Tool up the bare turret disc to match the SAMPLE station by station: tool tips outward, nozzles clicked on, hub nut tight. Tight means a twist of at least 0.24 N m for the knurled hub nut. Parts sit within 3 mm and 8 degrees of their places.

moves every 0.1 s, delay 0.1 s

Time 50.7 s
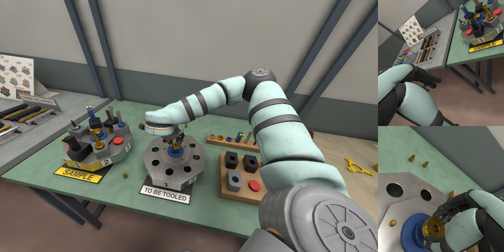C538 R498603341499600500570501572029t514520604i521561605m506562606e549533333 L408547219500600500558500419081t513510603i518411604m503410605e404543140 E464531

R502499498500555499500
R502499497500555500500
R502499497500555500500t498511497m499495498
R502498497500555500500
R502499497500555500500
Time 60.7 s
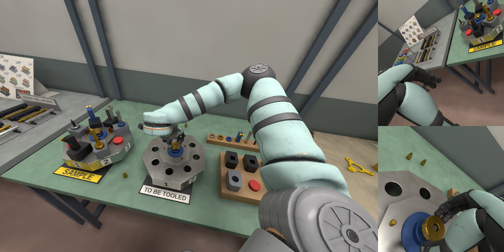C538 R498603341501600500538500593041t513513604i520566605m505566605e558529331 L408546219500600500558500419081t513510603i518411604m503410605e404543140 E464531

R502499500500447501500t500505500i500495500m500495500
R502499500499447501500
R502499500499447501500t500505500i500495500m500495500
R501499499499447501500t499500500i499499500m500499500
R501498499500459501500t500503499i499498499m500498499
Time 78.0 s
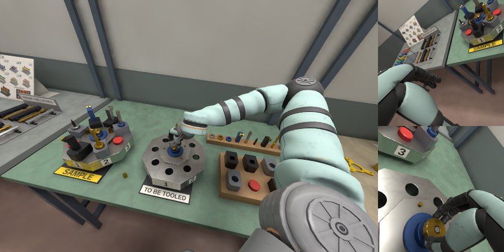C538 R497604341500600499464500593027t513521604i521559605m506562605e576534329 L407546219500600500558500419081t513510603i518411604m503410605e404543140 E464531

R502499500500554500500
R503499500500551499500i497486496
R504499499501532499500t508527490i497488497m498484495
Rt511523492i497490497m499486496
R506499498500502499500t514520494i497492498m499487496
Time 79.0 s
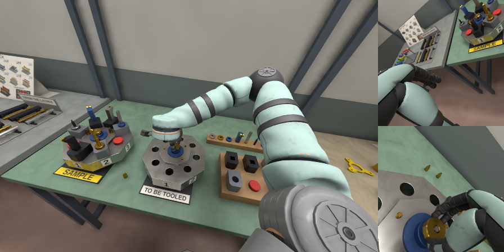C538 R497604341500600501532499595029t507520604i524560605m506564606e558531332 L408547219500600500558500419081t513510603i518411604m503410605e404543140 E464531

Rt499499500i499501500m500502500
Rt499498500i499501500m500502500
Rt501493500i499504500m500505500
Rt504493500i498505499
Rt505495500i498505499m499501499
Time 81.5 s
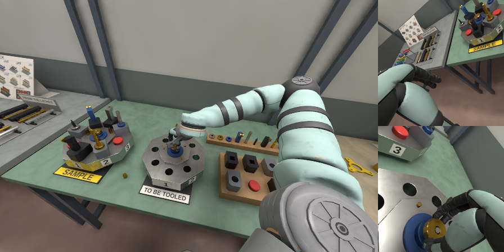C538 R497604341500600500450500587031t512518605i521559606m505563606e579534327 L407547219500600500558500419081t513510603i518411604m503410605e404543140 E464531

Rt502520494i498490497m500487496
R501499499500499500500t504531487i497484494m500482493
Rt504534486i498482494m499481493
R501498499500501500500i498482494m499481493
R501498499500507500500
R501498499500513500500t504533485
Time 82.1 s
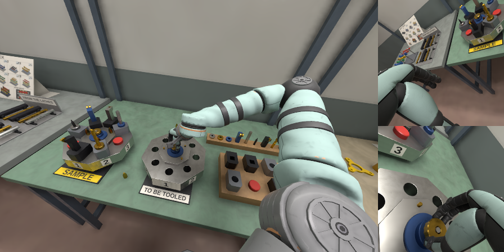C538 R497604341500600500451500587027t512520604i521558605m505562605e578534328 L407547219500600500558500419081t513510603i518411604m503410605e404543140 E464531

R501498499501516500500
R502498499501516500500
R502498499500516500500
R502498500500517500500t510533486m499479492
R502498500500517500500
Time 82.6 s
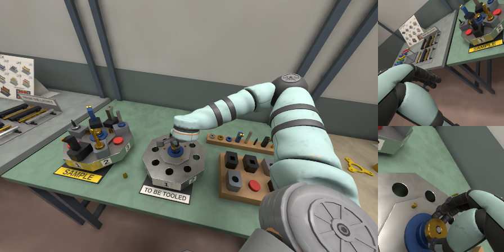C538 R497604341500600500479500598026t506521603i522557605m506563605e571533330 L407547219500600500558500419081t513510603i518411604m503410605e404543140 E464531

R503498500500516500500
R504498500500517500500t514533486
R505499499500517500500
R506498499500517500500
R506498499499517500500
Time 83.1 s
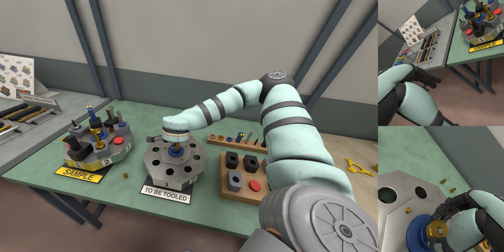C538 R497604341500600501508499600024t509522604i522554604m507563606e564532332 L408547219500600500558500419081t513510603i518411604m503410605e405543140 E464531

R506499499499518500500t512532485m497477490
R507498498500517499500
R508498498500511499500t502531485i496486495m497476492
Rt497523489m498477492
Rt494511495i497489496m499479492
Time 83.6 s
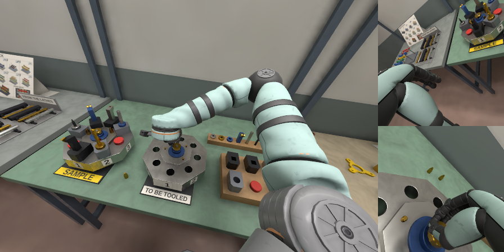C538 R497604341500600501531500595000t522544596i520549603m505559605e560532331 L408547218500600500558499419081t513510603i518411604m503410605e406543138 E464531

R509499492i497487495m499479492
Rt497508496m499481492
Rt497497502i499492497m498486495
Rt495479507i500505500m499499498
Rt494468509i501514501m499507500
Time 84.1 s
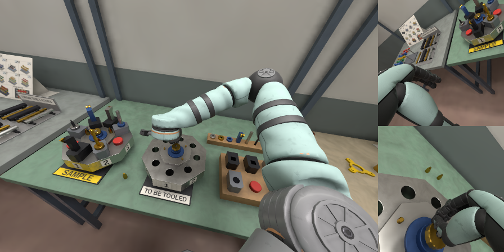C538 R497604341500600501531499595000t519547595i520552605m508559606e559532331 L408547218500600500558500419081t513510603i518411604m503410605e405543138 E464531

Rt494465508i500515501m499508499
Rt494464507i499512500m498506499
Rt494463504m498504499
Rt493463502i499501500m499501500
Rt497485500i500498500
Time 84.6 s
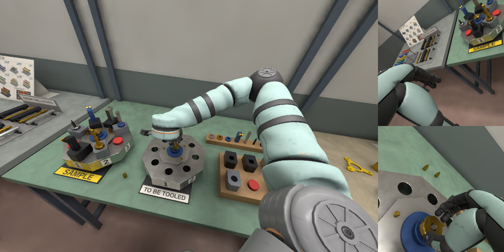C538 R497604341500600500532500595047t513509604i520569605m506569605e557532333 L407547219500600500558500419081t513510603i518411604m503410605e403543140 E464531

Rt501505500m500499500
Rt502513501m500499500
hold
hold
hold
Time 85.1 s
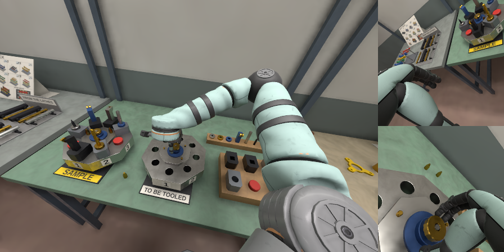C538 R497604341500600500532500595045t512510604i520567605m505567605e557532333 L407547219500600500558500419081t513510603i518411604m503410605e404543140 E464531

hold
R501499502
R502499503500498500500
R503499501500484500500
R502499500500470500500
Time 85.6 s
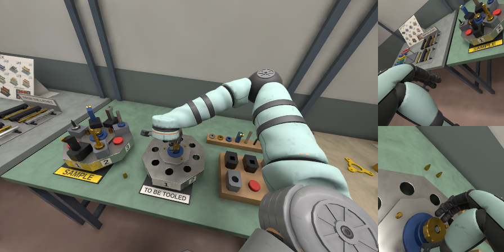C538 R497604342500600500527500596044t512511604i520567605m505567605e560532332 L407547219500600500558500419081t513510603i518411604m503410605e404543140 E464531

R502498499500465501500
R502498499500464501500
R501499500500463500500
R501499500500466500500
R501498499500479501500
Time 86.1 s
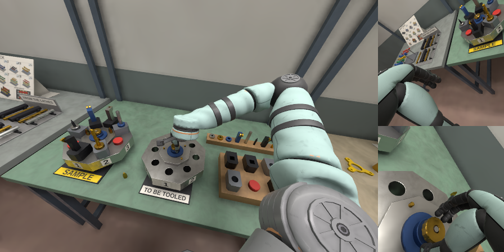C538 R497605342501600500461500592044t512511604i520567605m505567605e577534328 L407547219500600500558500419081t513510603i518411604m503410605e403543140 E464531

hold
hold
Rt500502500i500497500m500497500
Rt500507500i500492500m500492500
Rt500502500i500498500m500497500
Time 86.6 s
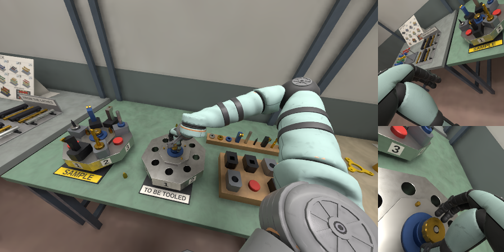C538 R498604342500600500451500587042t513512604i520566605m505566605e580535327 L407547219500600500558500419081t513510603i518411604m503410605e404543140 E464531

Rt501510499i499495499m500496499
Rt500501500i500498500m500498500
Rt500504500i500496500m500496500
Rt500504500i500499500m500499500
Rt501519496i499493499m500493498
Rt503531489i498486496m499487495
Rt504534486i498484495m499484494
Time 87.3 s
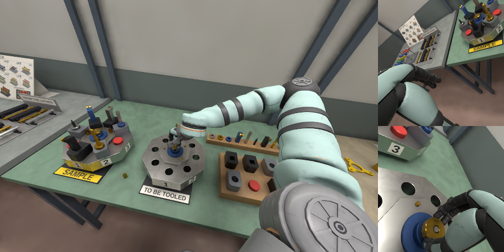C538 R498604342500600500451500587029t513519604i520560605m505561605e580535327 L407547219500600500558500419081t513510603i518411604m503410605e403543140 E464531

Rt504534485i498482494m499482493
hold
R500499500500506500500
R500498500500513500500
R500498500500516500500
R501499500500516500500e484495504
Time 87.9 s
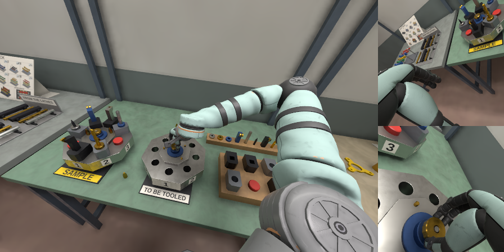C538 R497604342500600500462500592027t510520604i521559605m505560605e576534329 L407547219500600500558500419081t513510603i518411604m503410605e403543140 E464531

R502499500500516500500
R502498500500516500500t510534485i497484495
R502498501500517500500
R503498501500517500500t514534485
R503498500500517500500
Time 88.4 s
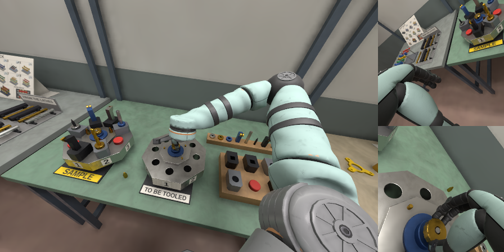C538 R498604342500600500491500600026t504520603i521557605m505560605e568532331 L408546219500600500558500419081t513510603i518411604m503410605e404543140 E464531

R502498500500517500500
R501499499500516500500t517534485i496484495
R500498499500516500500
R500498499500517499500t519534485i496483494
R500498499500516499500
